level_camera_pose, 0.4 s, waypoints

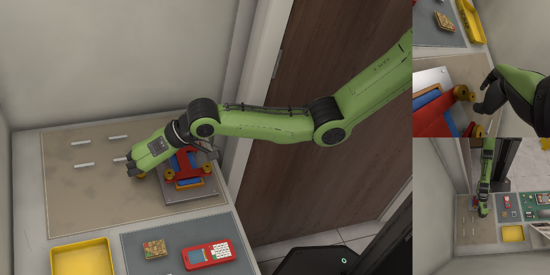R -64 843 640, -30 88 36, -77 0 -63, 23, tips 15 21 124, 15 73 125, 6 44 74, -10 40 66. Base. Camera 1706, 8 74 66, 99 -11 0
R484711410470588536423500437023t500500500i500500500m500500500r500500500 B500500500

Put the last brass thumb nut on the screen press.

R484715410470588536423500437023
